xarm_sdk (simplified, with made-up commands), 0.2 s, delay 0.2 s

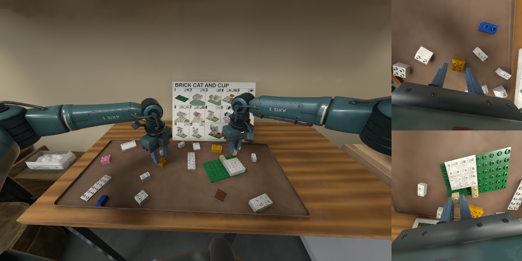R 542 -81 60, 0 -1 -100, -48 88 -1, 14. L 467 213 50, 0 1 -100, 91 -41 -1, 42. Base. Camera 116 14 441, 81 13 -57, 16 -99 0
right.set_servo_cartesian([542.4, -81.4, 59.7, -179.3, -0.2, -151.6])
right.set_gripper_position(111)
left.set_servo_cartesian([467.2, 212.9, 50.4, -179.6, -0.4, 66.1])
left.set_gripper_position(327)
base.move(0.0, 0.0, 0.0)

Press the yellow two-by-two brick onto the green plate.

right.set_servo_cartesian([541.5, -82.7, 43.9, -180.2, 0.1, -152.6])
right.set_gripper_position(1)
left.set_servo_cartesian([470.0, 211.7, 31.6, -179.7, -0.4, 66.0])
